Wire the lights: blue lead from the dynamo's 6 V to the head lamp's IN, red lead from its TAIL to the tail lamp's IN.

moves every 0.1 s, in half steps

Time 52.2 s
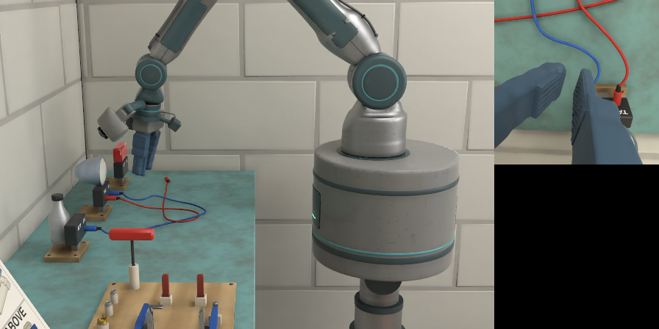C515 R433612662482598508464500407013e506477654

R515490606493534517500
R515496606490534516500
R516502603487534515500
R514508604484536512500
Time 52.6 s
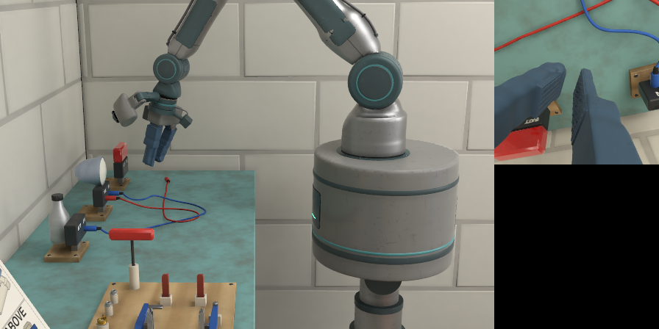C515 R436612684473596504443488419013e511475666

R514512604483536510500
R516516603479538508500
R517518600478538506500
R516522599477538507500
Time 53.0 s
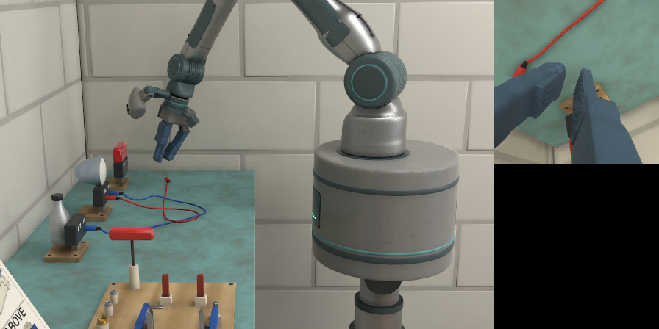C515 R439615705468595498424473440013e512478681

R515524597476536505500
R515524591477534502500
R513520578480530501500
R511516559485524501500
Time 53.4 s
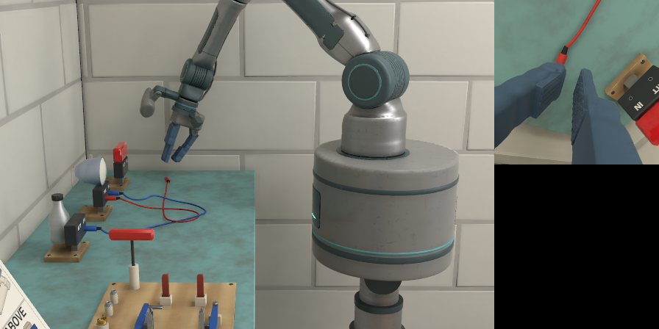C515 R441621724465593490414464465013e512485695

R507510539489516501500
R506506522494510501500
hold
hold
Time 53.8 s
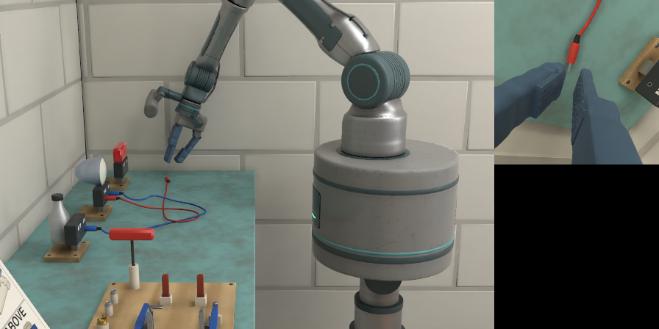C515 R442622728464593488412462472013e513488700

R501496497
hold
R499502494
R498512486
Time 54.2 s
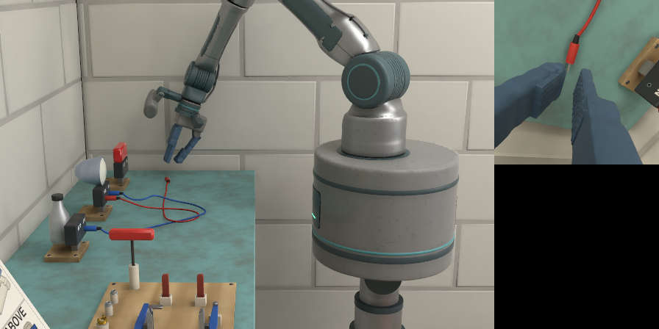C515 R442623727464593488412462472013e512488700

R495524476502498499500
R494534469502496499500
R494538469
R496534478
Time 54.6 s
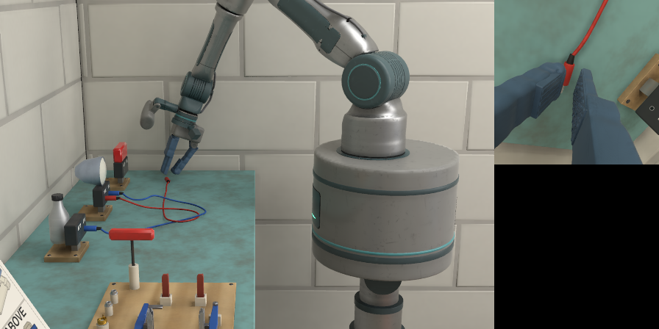C515 R440630722465593488412463470013e508491699

R498530486
R501524493
R503518496
R504510498
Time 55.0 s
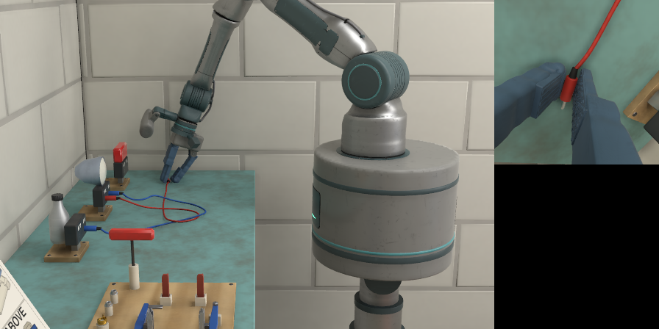C515 R440635721465593488412463470013e506495700

R502504499
hold
hold
hold
R501502497
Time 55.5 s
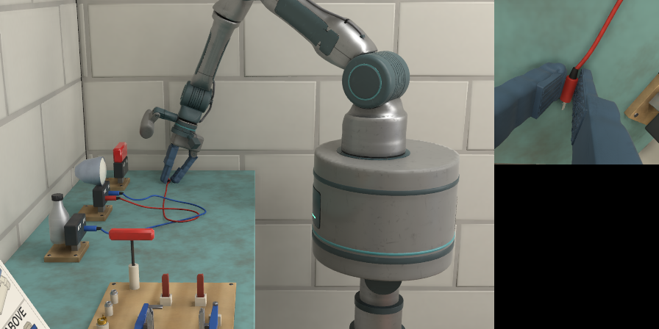C515 R440636721465593488412463470012e505496700

hold
R501502497499498503488
hold
R499502498500500500500
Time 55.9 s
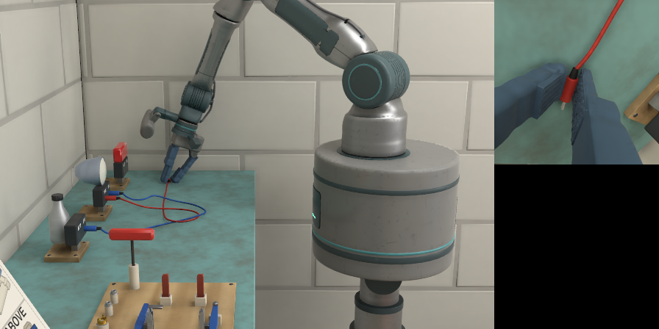C515 R440636721465593488413463469009e506496700

R499502498
R499502498500500500500
hold
hold
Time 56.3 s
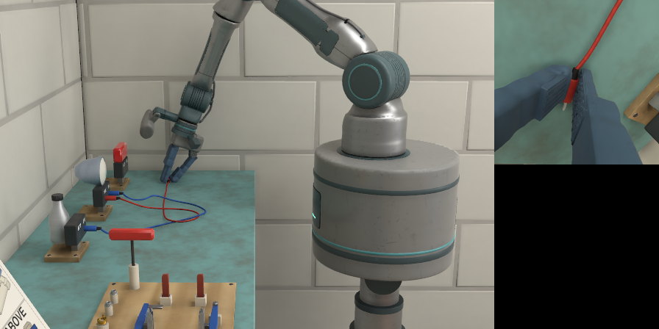C515 R440636721465593488412463469007e505496700

hold
R501482497502498499500
R501460497506490499500
R502436495516472497500
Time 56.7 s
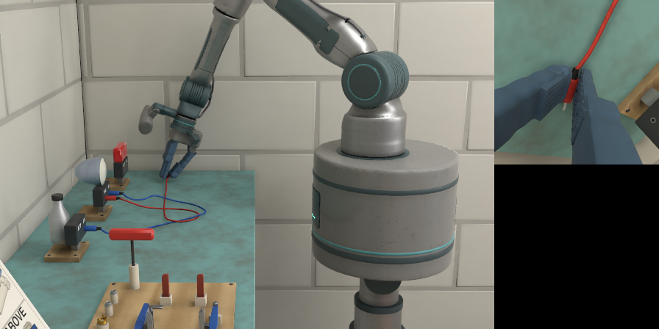C515 R440631721466593489414464464007e507493699

R503430492525452492500
R499442489531436490500
R498464487533426486500
R498484487532422484500
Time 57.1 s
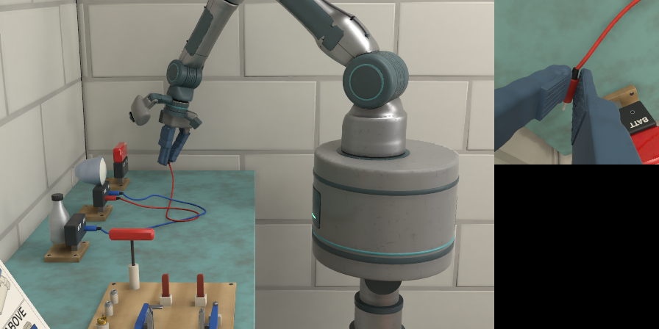C515 R439621719477597497440483422007e509486692

R496494487527420483500
R493502486521420479500
R488510488516424477500
R463514491509444478500
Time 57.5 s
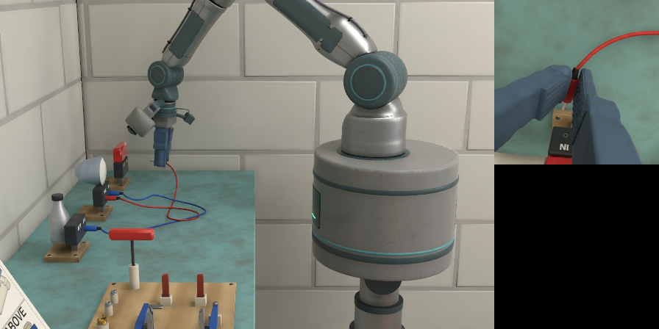C515 R436623717492600502489501401007e503489687

R441516493502468481500
R445512495498486487500
R465506497497496495500
R486498498
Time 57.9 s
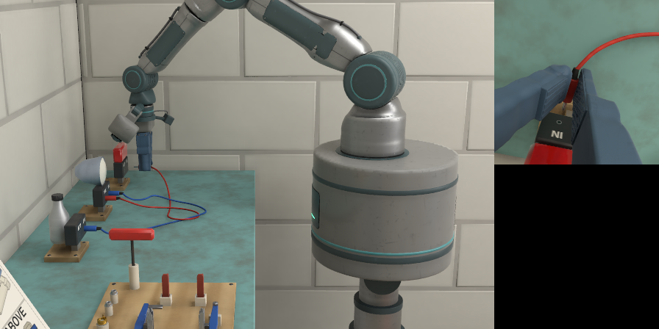C515 R426625716500600500499500400007e495500687

hold
R501498497
R501498497500500500500
hold
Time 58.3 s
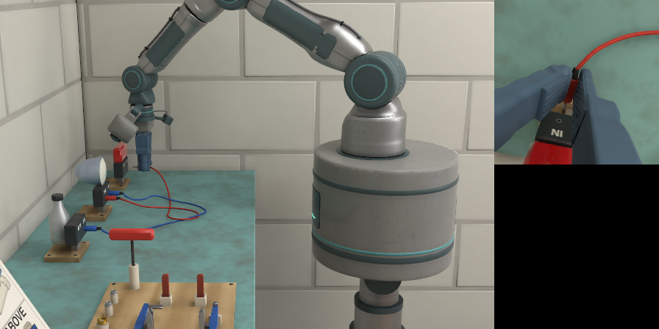C515 R426625716500600500499500400007e495501687

hold
hold
R497496499
R493496499
R490498498
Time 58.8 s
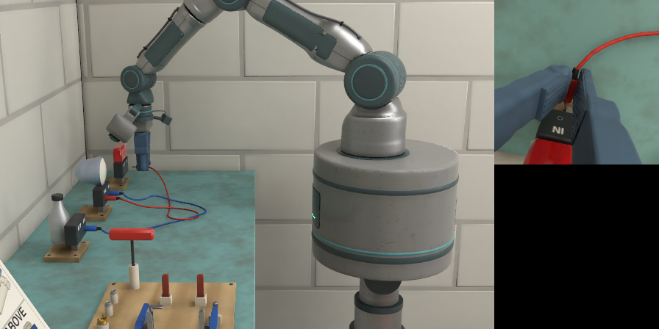C515 R425625716500600500499500400007e494501687

R491498500
R493498499
R492496497
R492496497
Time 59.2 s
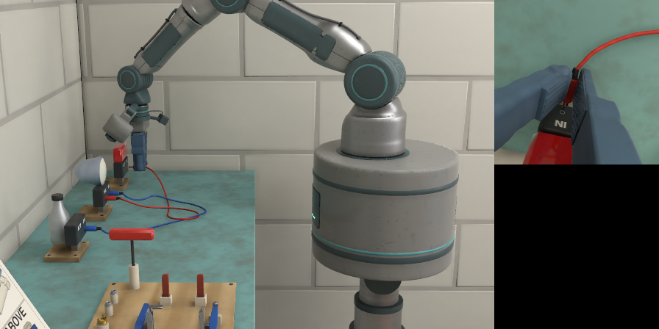C515 R423625716500600500499500400007e493503687

R492498497
R490498498
R490496498
R490496498
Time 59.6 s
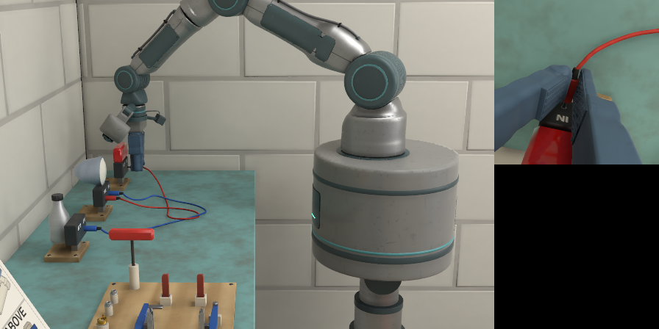C515 R421625716501600500499500400007e492505687

R488496499
R486496498
R486496498
R484496499
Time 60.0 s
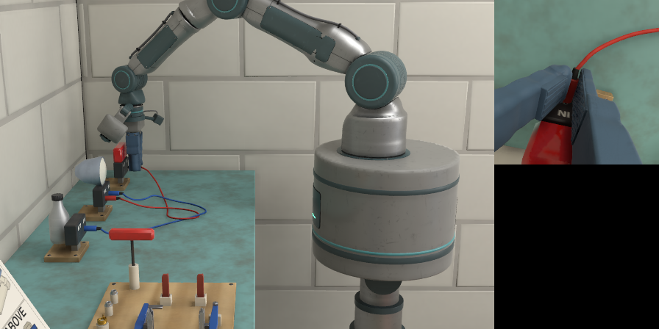C515 R420625716501600500499500400007e491506687

R483496497
R484496499
hold
R495496498
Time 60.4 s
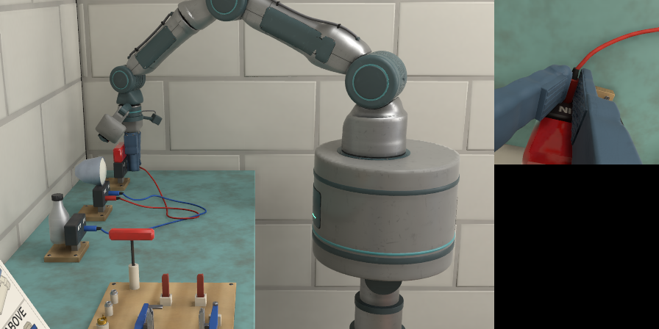C515 R418625716501600500499500400007e491507687

R499496498
hold
R501496497
hold
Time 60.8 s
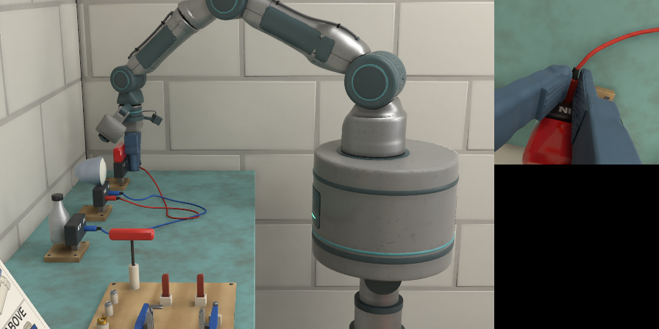C515 R418625716500600500499500400007e491507687

hold
R501496497
R504496498
hold
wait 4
